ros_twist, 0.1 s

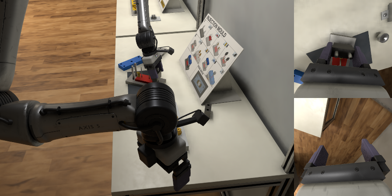R 308 -429 275, 8 4 -100, 71 -70 3, 94. L 232 272 79, 28 -10 -95, -32 -95 0, 56. Base. Camera 327 -777 738, -11 78 -61, 99 11 -4

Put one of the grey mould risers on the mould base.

right_twist: {linear: {x: 0.000, y: 0.000, z: 0.000}, angular: {x: 0.00, y: 0.00, z: 0.00}}
right_gripper: {position: 0.094}
left_twist: {linear: {x: 0.001, y: 0.000, z: -0.060}, angular: {x: 0.00, y: 0.00, z: 0.00}}
left_gripper: {position: 0.046}
cmd_vel: {linear: {x: 0.000, y: 0.000}, angular: {z: 0.00}}
